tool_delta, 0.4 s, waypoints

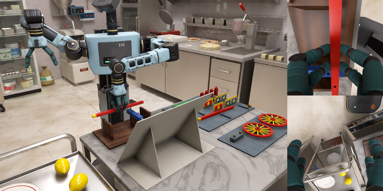R -510 281 1164, 0 100 0, 96 0 28, 112, tips 19 -66 131, 19 66 131, -19 66 131, -19 -66 131. L -137 514 1124, -1 100 0, -57 -1 82, 10, tips 19 13 130, 19 -13 130, -19 -13 130, -19 13 130. Base. Camera 645, -1 37 93, 100 2 0

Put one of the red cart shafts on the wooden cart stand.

R500500500 L501500505500500500490t500488494i500520490m500520489r500480490 B500500500
